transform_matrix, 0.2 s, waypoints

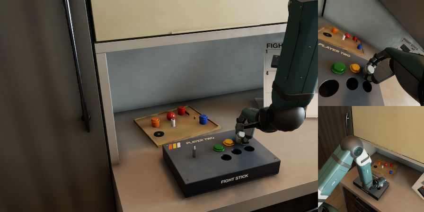R 511 -257 72, 32 -7 -94, 72 -63 29, 24, tips 15 28 124, 23 68 125, 7 68 125. Camera 78 362 519, 73 -53 -42, -60 -80 -4
matrix: 0.612 0.722 0.323 0.511 0.776 -0.627 -0.070 -0.257 0.152 0.293 -0.944 0.072; gripper: 0.024; thumb: 0.015 0.028 0.124; index: 0.023 0.068 0.125; middle: 0.007 0.068 0.125

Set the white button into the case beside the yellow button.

matrix: 0.639 0.731 0.241 0.513 0.753 -0.658 0.000 -0.258 0.158 0.182 -0.971 0.069; gripper: 0.009; thumb: 0.015 0.034 0.122; index: 0.023 0.065 0.124; middle: 0.006 0.063 0.124
